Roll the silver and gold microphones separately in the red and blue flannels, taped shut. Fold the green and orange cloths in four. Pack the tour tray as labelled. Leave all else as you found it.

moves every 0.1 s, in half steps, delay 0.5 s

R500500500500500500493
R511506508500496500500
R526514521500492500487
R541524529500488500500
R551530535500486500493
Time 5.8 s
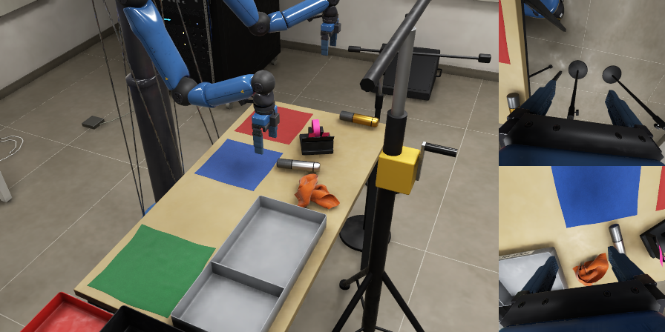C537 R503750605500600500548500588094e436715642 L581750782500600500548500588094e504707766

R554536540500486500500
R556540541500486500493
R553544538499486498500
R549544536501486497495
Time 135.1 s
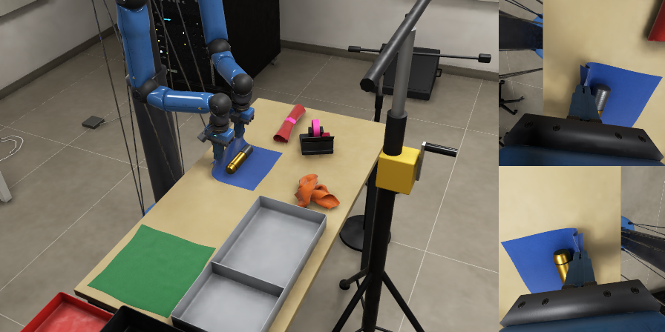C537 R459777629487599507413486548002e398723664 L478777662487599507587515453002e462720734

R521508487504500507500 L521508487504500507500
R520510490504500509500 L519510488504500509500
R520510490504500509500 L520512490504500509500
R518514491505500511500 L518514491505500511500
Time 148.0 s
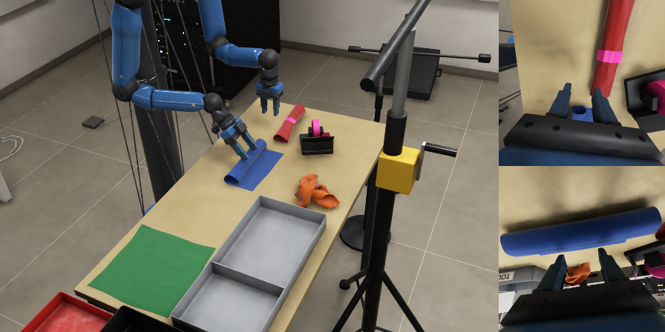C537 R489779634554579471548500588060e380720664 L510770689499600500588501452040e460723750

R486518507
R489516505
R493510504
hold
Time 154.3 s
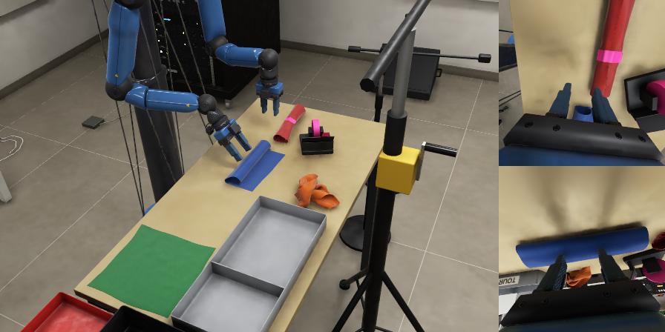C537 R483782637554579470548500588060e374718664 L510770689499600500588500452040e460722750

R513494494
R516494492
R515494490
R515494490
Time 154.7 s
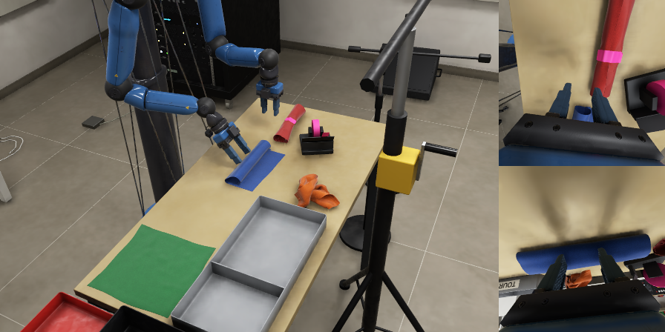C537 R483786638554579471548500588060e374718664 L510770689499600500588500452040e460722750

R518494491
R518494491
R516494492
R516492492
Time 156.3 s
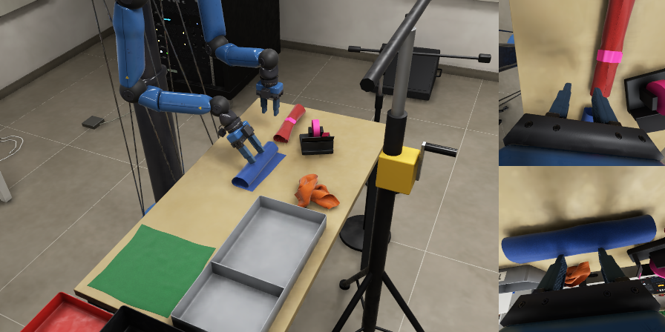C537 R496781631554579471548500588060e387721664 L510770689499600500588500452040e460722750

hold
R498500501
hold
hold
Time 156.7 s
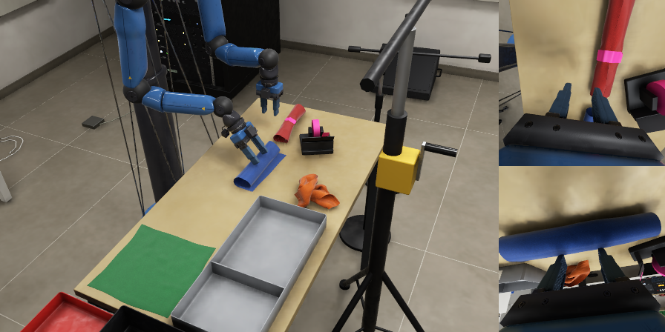C537 R499781629554579470548500588060e390722664 L510770689499600500588500452040e460723750

hold
hold
hold
R496490502
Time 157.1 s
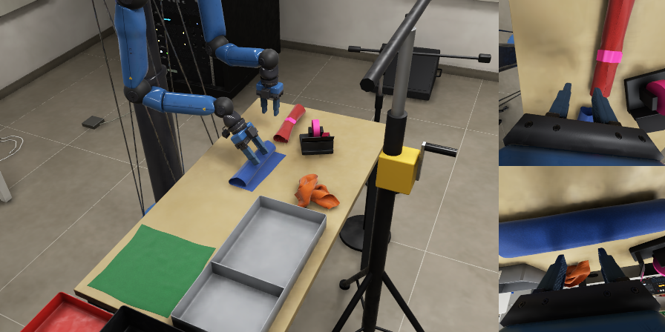C537 R499781629554579471548500588060e390722663 L510770689499600500588500452040e460723750

R491480504
R485484510
R479490513
R471494514
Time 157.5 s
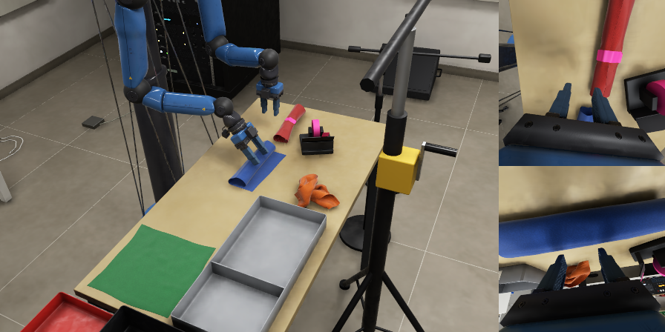C537 R499781629554579471548500588060e390722663 L510770689499600500588500452040e460722750

R468498516
R467504519
R467512519
R470520515
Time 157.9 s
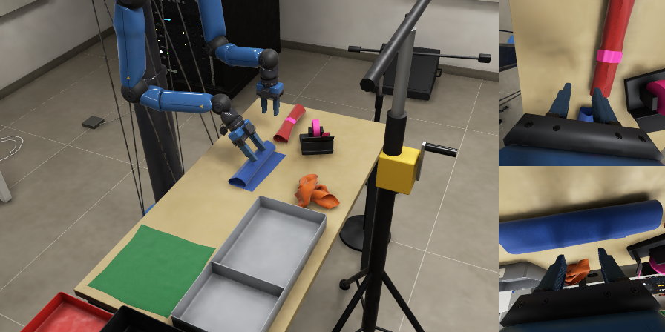C537 R496778630554579471548500588060e388721664 L510770689499600500588500452040e460722750

R475524513
R483522511
R487520506
R498516501
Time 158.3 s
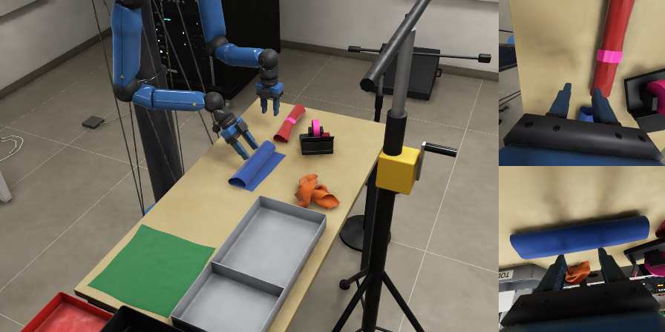C537 R489779634554579471548500588060e380720664 L510770689499600500588500452040e460722750

R507510496
R511504495
R509500496
R511494495
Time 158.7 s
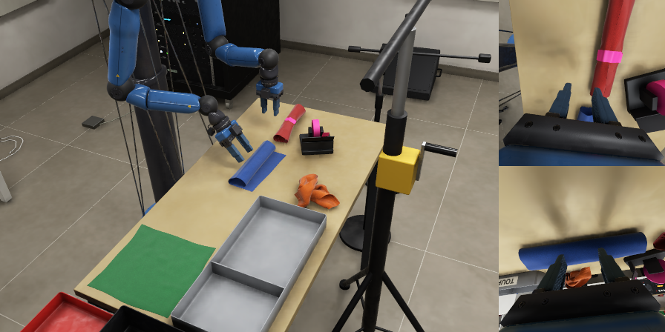C537 R484783637554579470548500588060e376718664 L510770689499600500588500452040e460722750

R514492493
R516492492
R515494490
R515494490
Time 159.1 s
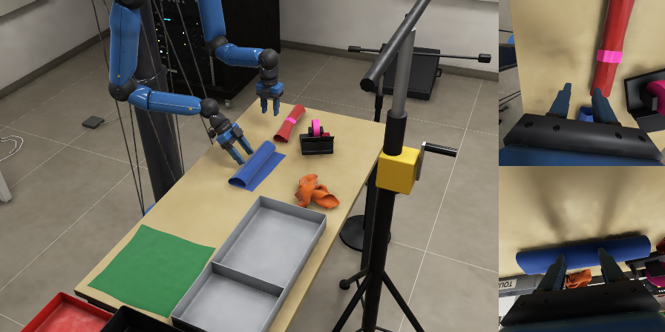C537 R485786636554579471548500588060e377719664 L510770689499600500588500452040e460722750

R516494492
R516494492
R516494492
R516494492
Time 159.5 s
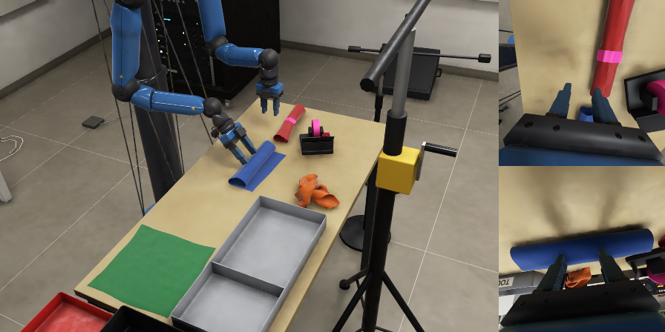C537 R489784634554579471548500588060e380719664 L510770689499600500588500452040e460722750

R514496493
R509498496
hold
hold
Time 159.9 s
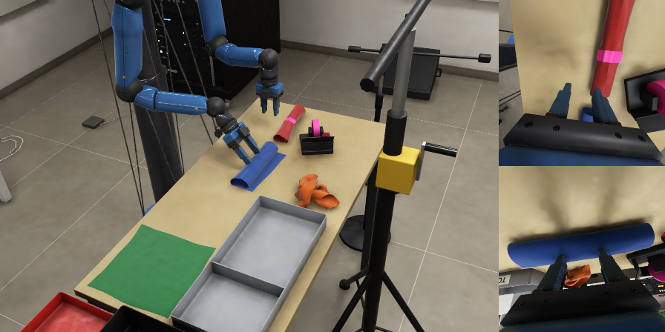C537 R492783633554579471548500588060e383720664 L510770689499600500588500452040e460722750

hold
R500488500
R500478500
R504480498498500496500
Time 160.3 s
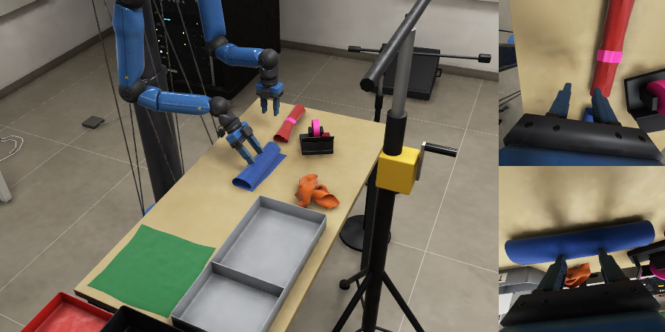C537 R494782631554579471548500588060e386721664 L510770689499600500588500452040e460722750

R509488496496500493500
R513492494496500491500
R516494492495500489500
R521502487495500489500
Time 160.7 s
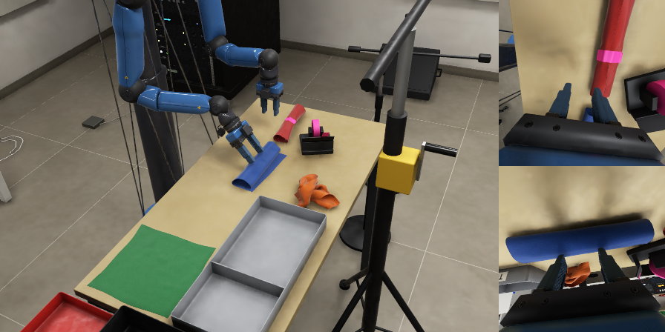C537 R494780631554579471548500588060e385721664 L510770689499600500588500452040e460723750

R526508485496500491500
R528514484496500493500
R528518484
R522522487497500499500
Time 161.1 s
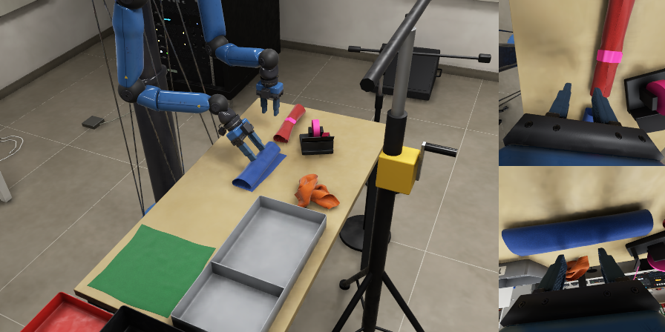C537 R497777630558575468548500588060e385721664 L510770689499600500588500452040e460723750

R518524491
R513524494
R507520496
R500516500
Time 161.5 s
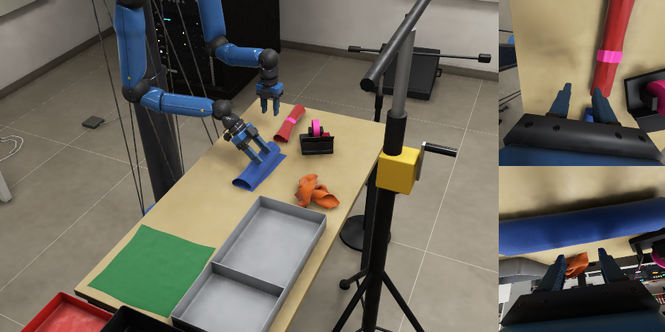C537 R502780627563570466548500588060e388721664 L510770689499600500588500452040e460722750

R491512504
R487504509
R483496511
R482494509
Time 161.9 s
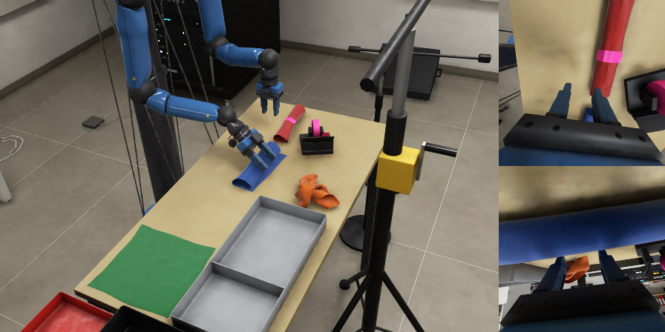C537 R506785625563570465548500588060e394722663 L510770689499600500588500452040e460722750

R482494509
R484492508
R482492509
R482494509
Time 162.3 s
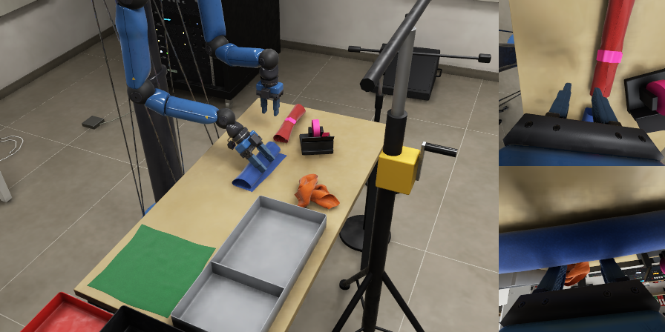C537 R505787626563570465548500588060e393722663 L510770689499600500588500452040e460723750

R484492508
R483492511
R483492511
R484494508
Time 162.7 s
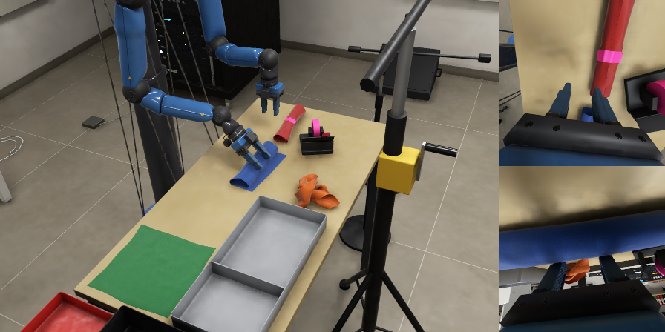C537 R501785628563570466548500588060e389722663 L510770689499600500588500452040e460722750

R484494508
R484492508
R482494509
R485494510501500502500
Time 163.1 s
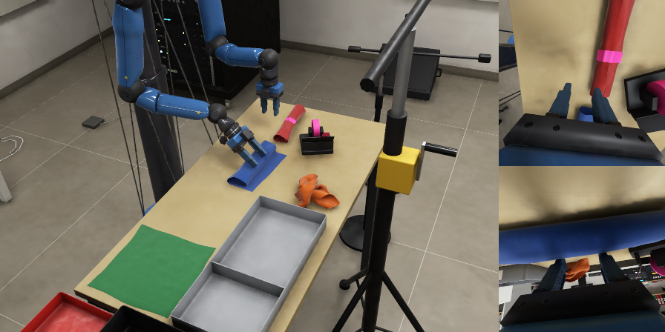C537 R497784630563570465548500588060e385721664 L510770689499600500588500452040e460722750

R485496510504500503500
R484496508504500503500
R484498508502500504500
R484500508503500505500
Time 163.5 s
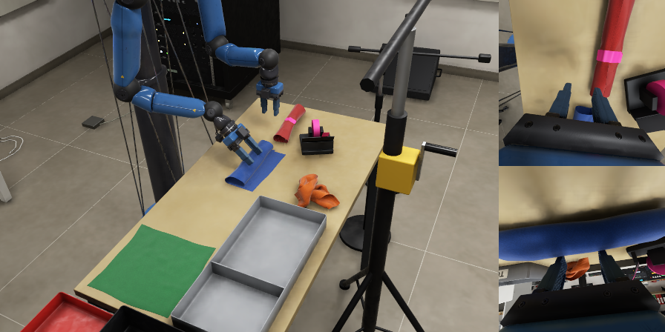C537 R493782632563570465548500588060e381720664 L510770689499600500588500452040e460722750

R482502509503500505500
R482504509503500505500
R484504508
R493504504501500502500
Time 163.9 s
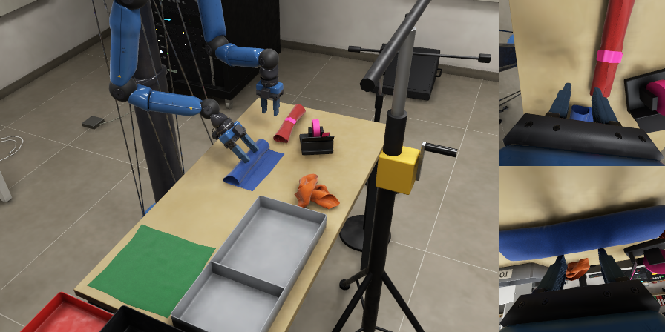C537 R490781634562571467548500588060e377719664 L510770689499600500588500452040e460722750

hold
hold
hold
hold
